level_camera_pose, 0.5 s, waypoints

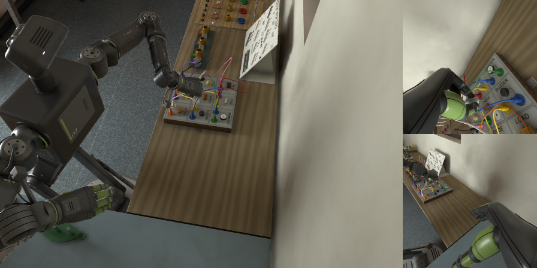R -292 794 367, -16 87 47, 94 -1 34, 96, tips 15 -12 123, 21 106 124, 4 106 125, -13 107 122, -28 104 102. L -2 1062 980, 10 87 49, -99 4 14, 2, tips 16 -34 125, 16 -58 126, 7 -45 64, -10 -43 56, -22 -42 51. Base. Camera 1247, 2 81 59, 100 -2 0
R427699342484587547594499534096t500500500i500500500m500500500r500500500l500500500 L500766495510587549401504514002t500500500i500500500m500500500r500500500l500500500 B500500500

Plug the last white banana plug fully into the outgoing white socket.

L501772511522570568403506525000t501491498i501509498
